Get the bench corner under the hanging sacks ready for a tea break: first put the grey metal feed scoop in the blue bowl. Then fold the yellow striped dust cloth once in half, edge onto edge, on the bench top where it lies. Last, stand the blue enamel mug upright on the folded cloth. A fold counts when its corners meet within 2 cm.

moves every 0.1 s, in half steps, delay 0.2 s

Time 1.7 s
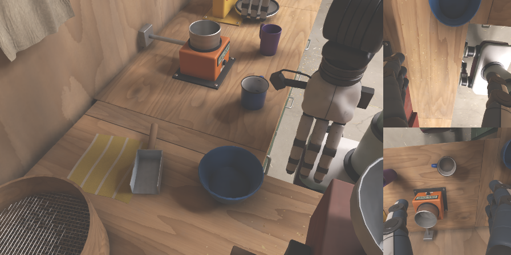C547 R547586441500600500460500409126t500425645i523574647m500574647r477574647e615513480 L558607342500600500541500591126t500576645i523426647m500426647r477426647e600499388

hold
R498508501 L498508501e495508503
R496528501499500498500e497512490 L498524501499500498500e482526517
R494546502e494522485 L496542501e467550533
R494554502499500498500e493528489 L493556504498500494500e454566543
R499548502e495528497 L489564507496500491500e445570541
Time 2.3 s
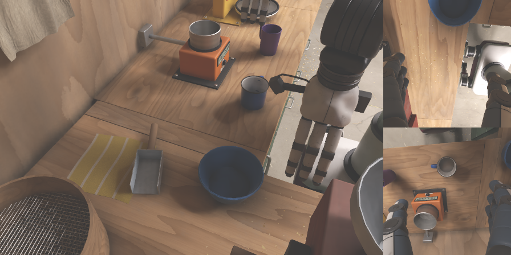C547 R547592441501600500460500409126t500425645i523574647m500574647r477574647e614515478 L558611342501600500540500591126t500576645i523426647m500426647r477426647e596504391

R504534501e502522499 L489558505496500491500e449564534
R505514497501500502500e507512496 L492540502496500493500e466544521
R505498497e511500493 Le488518509
R506492498501500502500e507494494
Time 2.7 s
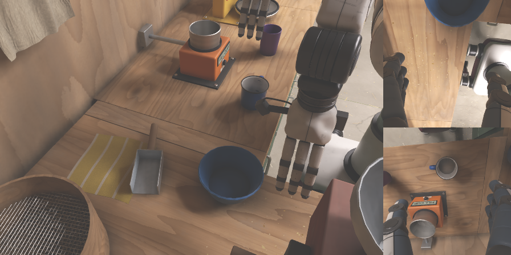C547 R547600441501600500460500409126t500425645i523574647m500574647r477574647e614520478 L556623343507600497540500591126t500576645i523426647m500426647r477426647e586517398

R504498499 L502498499
hold
R496506501
R501502502 L496502501500502500500t500497500i500504500m500504500r500504500
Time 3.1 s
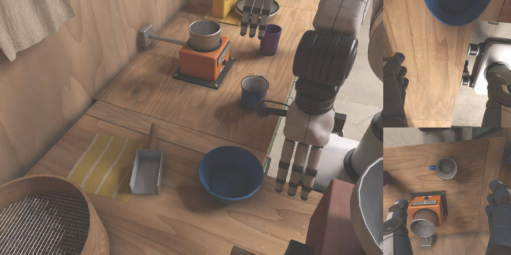C547 R548598441500600500460500409126t500425645i523574647m500574647r477574647e615519477 L556623343508600497541500591126t500576645i523426647m500426647r477426647e586517398

R519498516e508496529 L470508510503512503500t500488500i500512500m500512500r500512500
R536500534e516496562 L435520519507526504500t500488500i500512500m500512500r500512500
R545502544e521498581 L414528527507534504500t500493502i500503501m500503501r500503501
R545502546e522504583 L408528528507536504500t500502500i500501500m500501500r500501500
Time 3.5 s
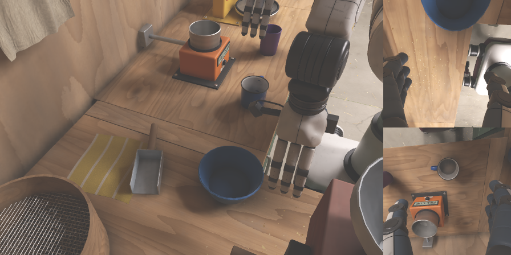C547 R551598444500600500460500409126t500425645i523574647m500574647r477574647e617519483 L550625344506600498548499587113t500567646i523436647m500436647r477436647e583517395

R547498544e521508581 L410526528508536506500t500500499i500501499m500501499r500501499
R547500545e521514581 L410528528510536508500i500503499m500503499r500503499
R545500546e521520581 L408528528510538508500t500497499
R545502546e521526581 L408528528508538506500t500489502i500506501m500506501r500506501
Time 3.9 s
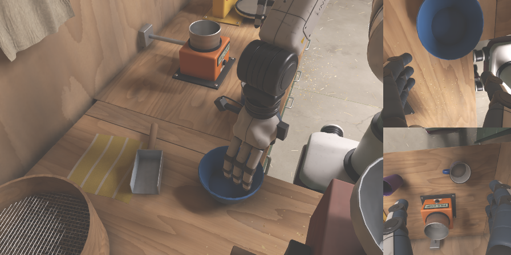C547 R561598454499600500460499408126t500425645i523574647m500574647r477574647e622520500 L531631350503600503569496572110t500566645i523438647m500438647r477438647e573519389

R547500544e521532581 L410528528508536506500t500499500i500500501m500500501r500500501
R547500544e520536577 L410528528508536508500i500499500m500499500r500499500
R547500544e522540575 L410528526510536508500t500503499
R545500544e522542569 L410526526510536506500
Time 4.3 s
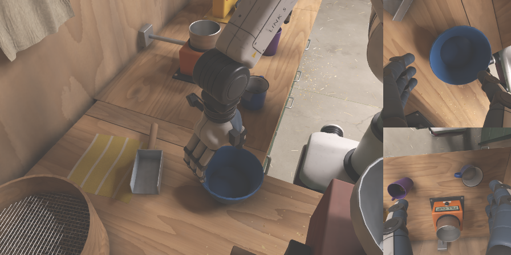C547 R570598463499600500460499408126t500425645i523574647m500574647r477574647e627526518 L512637356501600508586495551105t500562646i523440647m500440647r477440647e562525382

R529502530e514530544 L410528528508536506500
R511502511e504512515 L408528528508536506500
Re498500499 L408528526510536508500
L410528526510536508500
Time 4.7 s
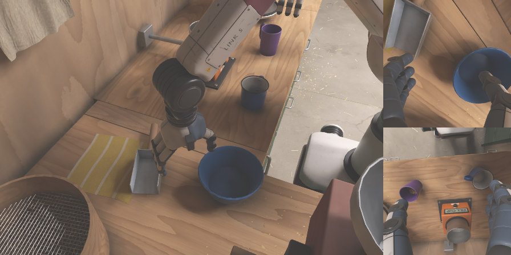C547 R576599469500600499460499409126t500425645i523574647m500574647r477574647e630532528 L493642362500599514596496527107t500563645i523438647m500438647r477438647e551534376

L410528528508536508500
L414528527508534506500
L440518516505522505500
hold
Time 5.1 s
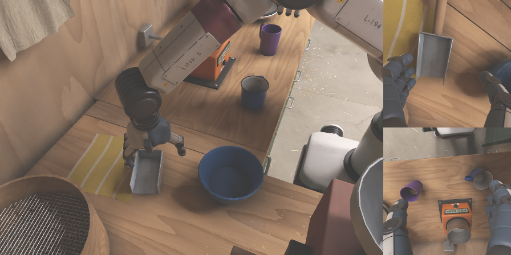C547 R576599469500600500460500409126t500425645i523574647m500574647r477574647e630532527 L475648367501598520600499501107t500563645i523438647m500438647r477438647e540548371

hold
L502500501
hold
hold
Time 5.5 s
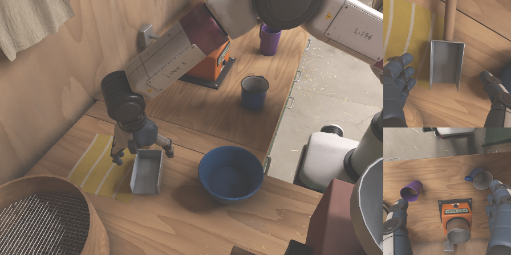C547 R576598469500600500460500409126t500425645i523574647m500574647r477574647e630532527 L472648368500598521600500498107t500563645i523438647m500438647r477438647e539551370

L499528504t500496500i500503500m500503500r500503500
L500554508t500494500i500510500m500510500r500510500
L499568511i500505500m500505500r500505500e480542509
R498500501 L499560511t500493500i500507500m500507500r500507500e484536510
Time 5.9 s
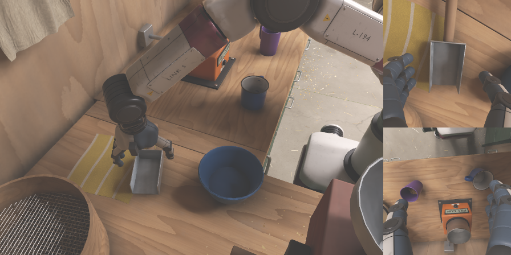C547 R577599469500600500460500409126t500425645i523574647m500574647r477574647e630532527 L472654369500598521600500498102t500561645i523441647m500441647r477441647e537554370

L501544510t500491500i500505500m500505500r500505500
L502530506
L501518502t500493500i500505500m500505500r500505500
Lt500500499i500504500m500504500r500504500
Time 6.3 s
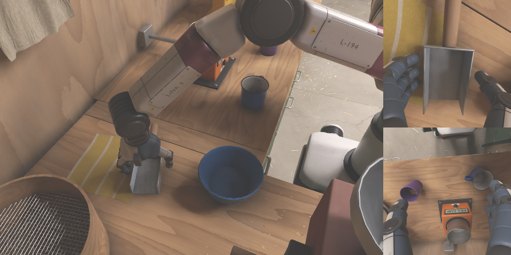C547 R576598469500600500460500409126t500425645i523574647m500574647r477574647e630532527 L472664370500598521600500498087t500553645i523449647m500449647r477449647e535560371

Lt500500499
Lt500499500i500505500m500505500r500505500
Lt500497500i500505500m500505500r500505500
Lt500496500i500505500m500505500r500505500
Lt500495500i500505500m500505500r500505500
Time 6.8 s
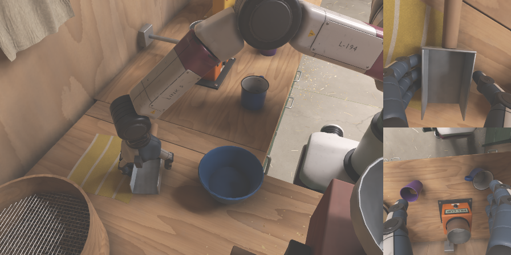C547 R576599469500600500460500409126t500425645i523574647m500574647r477574647e630532527 L472665371500598521600500498080t500551645i523454647m500454647r477454647e535561371

Li500505500m500505500r500505500
Lt500496500i500505500m500505500r500505500
Lt500501500i500505500m500505500r500505500
Li500499500m500500499r500505500
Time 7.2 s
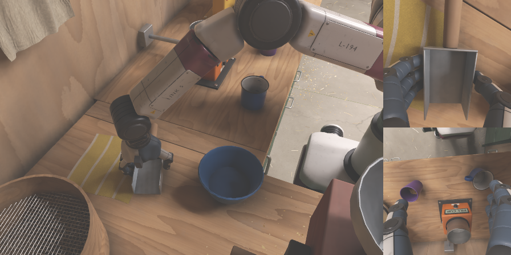C547 R576599469500600500460500409126t500425645i523574647m500574647r477574647e630532527 L472665371500598521600500498071t500547645i523459647m500459647r477459647e535561371

Lt500491500i500504500m500504500r500503500
Lt500479498i500508499m500507499r500506499
L500496500t500472496i500513498m500512499r500510498
L500472500m500513498r500512498
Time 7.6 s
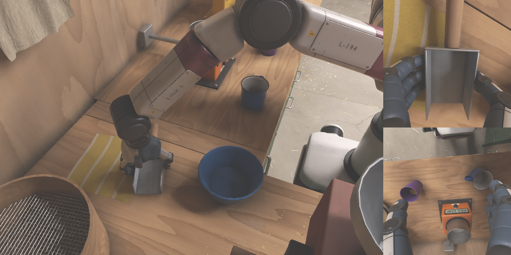C547 R576599469500600500460500409126t500425645i523574647m500574647r477574647e630532527 L472665371500598521600500498069t500547645i523460647m500461646r477461647e535561371

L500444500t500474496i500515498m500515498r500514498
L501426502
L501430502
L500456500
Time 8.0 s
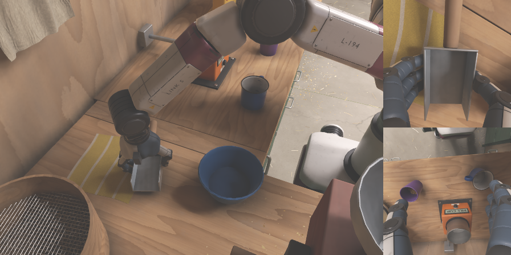C547 R576599469500600500460500409126t500425645i523574647m500574647r477574647e630532527 L472657370500598521600500498066t500545645i523460647m500461646r477461646e537555371

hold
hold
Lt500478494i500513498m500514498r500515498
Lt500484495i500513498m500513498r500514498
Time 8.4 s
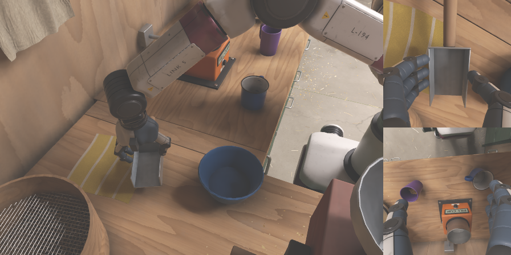C547 R576599469500600500460500409126t500425645i523574647m500574647r477574647e630532527 L472650371500598521600500498039t500529643i523472645m500471645r477471645e539551371

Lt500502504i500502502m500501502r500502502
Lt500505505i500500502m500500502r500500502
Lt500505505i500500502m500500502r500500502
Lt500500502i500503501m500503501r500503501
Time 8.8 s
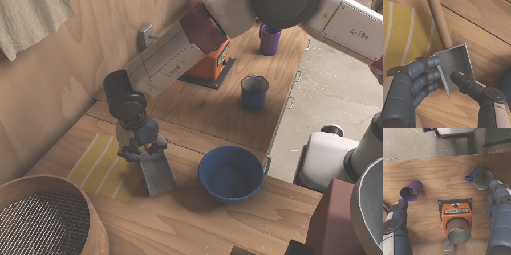C547 R576599469500600500460500409126t500425645i523574647m500574647r477574647e630532527 L472650371500598521600500498014t500514640i523482644m500482644r477482644e539552371

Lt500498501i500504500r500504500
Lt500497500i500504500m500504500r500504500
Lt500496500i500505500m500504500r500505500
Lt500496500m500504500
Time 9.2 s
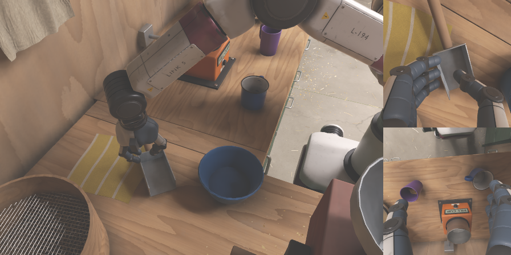C547 R576599469500600500460500409126t500425645i523574647m500574647r477574647e630532527 L472650371500598521600500498019t500519644i523482647m500482646r477482646e539552371

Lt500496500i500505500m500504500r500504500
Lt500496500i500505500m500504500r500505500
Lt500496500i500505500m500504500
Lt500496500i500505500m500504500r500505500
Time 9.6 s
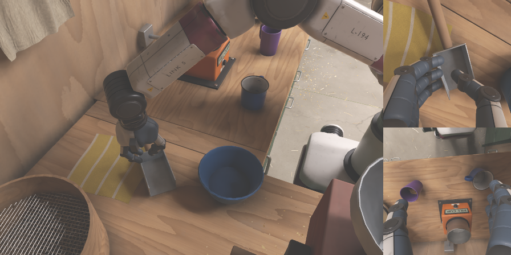C547 R576599469500600500460500409126t500425645i523574647m500574647r477574647e630532527 L472650371500598521600500498010t500514644i523488647m500487646r477487646e539552371

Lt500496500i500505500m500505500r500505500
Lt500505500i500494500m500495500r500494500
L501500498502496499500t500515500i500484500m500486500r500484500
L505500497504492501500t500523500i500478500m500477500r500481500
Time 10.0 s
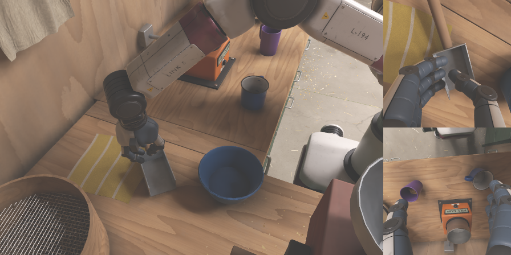C547 R576599469500600500460500409126t500425645i523574647m500574647r477574647e630532527 L472650371500598521600500498001t500510644i523493647m500491646r477493647e539552371

L507500494504490501500t500528500i500473500m500474500r500477500
L507500494504490501500t500529500i500473500m500473500r500473500
L507500494504488501500t500528500i500472500m500473500r500470500
L507500494506488500500
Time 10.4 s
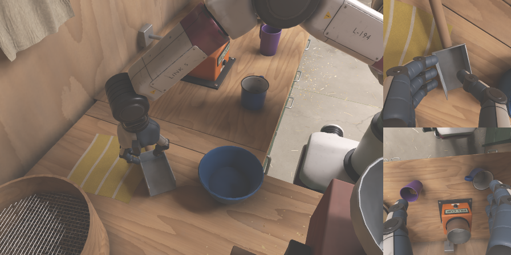C547 R576599469500600500460500409126t500425645i523574647m500574647r477574647e630532527 L473650370499597523600501503047t500533645i523469647m500468647r477471647e539550370

L507500494506488500500
L507500494504490501500
L507500494504490501500
L507500494504490501500
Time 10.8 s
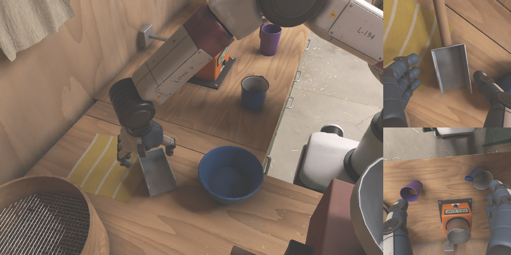C547 R576599469500600500460500409126t500425645i523574647m500574647r477574647e630532527 L474650369496596527599501512092t500555645i523446647m500446647r477446647e540548367

L507500494504488501500
L507500494504488501500
L507500494504490501500e505492497
L507500494504490501500
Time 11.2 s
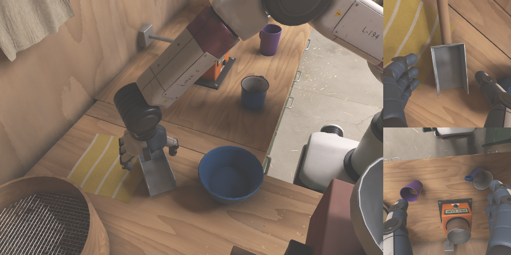C547 R576599469500600500460500409126t500425645i523574647m500574647r477574647e630532527 L475650368493595529598501520094t500556645i523445647m500445647r477445647e541546365

L507500494504490501500
L507500494506488500500
L507500494506488500500
L507500494504490501500
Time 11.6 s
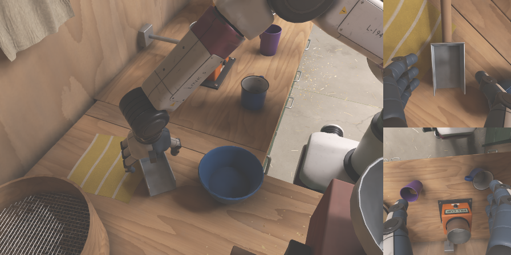C547 R576599469500600500460500409126t500425645i523574647m500574647r477574647e630532527 L477650367491594531597501526094t500556645i523445647m500445647r477445647e542545364

L507500494504490501500
L507500494504490501500
hold
L502500499
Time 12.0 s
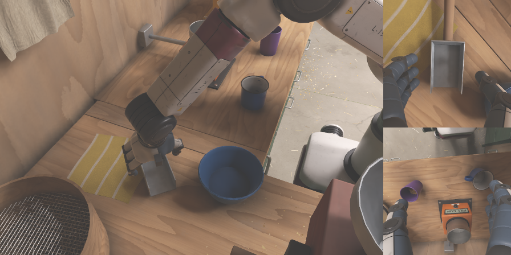C547 R576599469500600500460500409126t500425645i523574647m500574647r477574647e630532527 L478650365487593534594500535094t500556645i523445647m500445647r477445647e544543361

L500500500500498500500
hold
L500500500
L499516504t500496500i500501500m500501500r500501500
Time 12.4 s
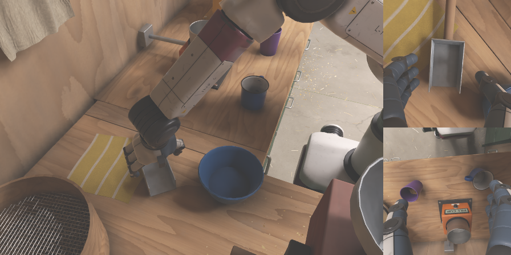C547 R576599469500600500460500409126t500425645i523574647m500574647r477574647e630532527 L479650365486593535593500537094t500556645i523445647m500445647r477445647e544542360

L495542514t500488500i500505500m500505500r500505500
L491558521t500495500i500501500m500501500r500502500
L491560521t500488500i500506500m500506500r500506500
L492550519500500500500t500501500
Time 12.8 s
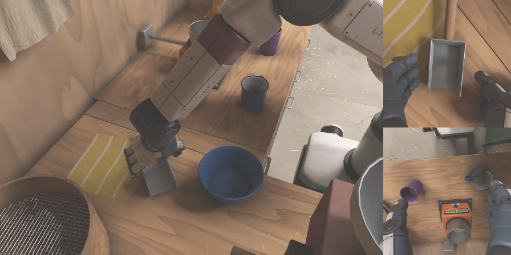C547 R576599469500600500460500409126t500425645i523574647m500574647r477574647e630532527 L478654366486593535593500537089t500553645i523446647m500446647r477446647e542545360

L495538514t500501500r500505500
L496524509t500502500m500503500
L499510504t500497500i500503500m500504500r500504500
L501502502t500500499i500501500m500501500r500501500
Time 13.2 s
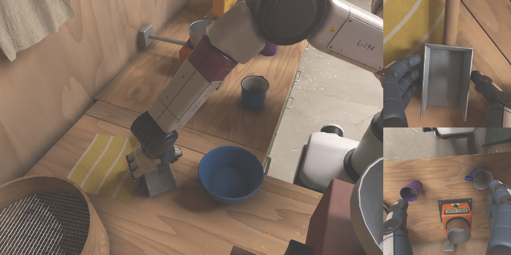C547 R576599469500600500460500409126t500425645i523574647m500574647r477574647e630532527 L477664370486593535593500537079t500548645i523452647m500451647r477451647e538552361

Lt500494500i500504500m500504500r500504500
Lt500499500
Lt500497500i500505500m500505500r500505500
Lt500498500i500505500m500505500r500505500
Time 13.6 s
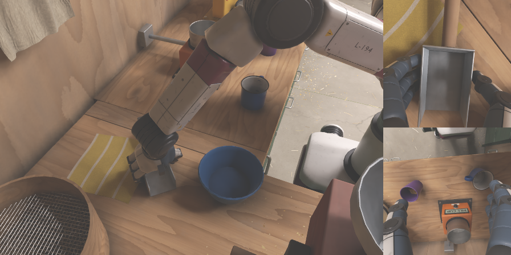C547 R576599469500600500460500409126t500425645i523574647m500574647r477574647e630532527 L476666371486593535593500537074t500546645i523454647m500455647r477455647e538553361

Lt500497500i500505500m500505500r500505500
Lt500501500i500505500m500505500r500505500
Lt500495500i500502500m500502500r500502500
Lt500484498i500506499m500506499r500506499
